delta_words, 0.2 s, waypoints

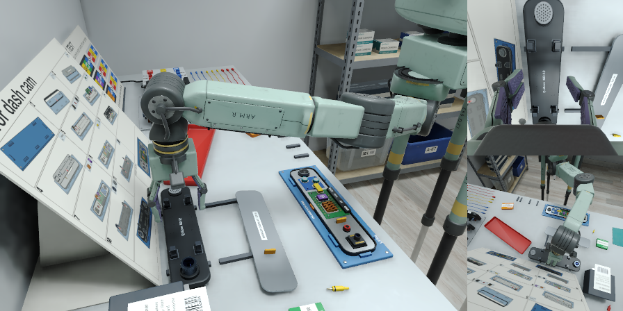R -121 446 536, -1 100 7, 97 0 24, 78. Base. Camera 507, -1 52 86, 100 2 0

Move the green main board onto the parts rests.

R right 15 up 7 away 2 cw 2 B500500500
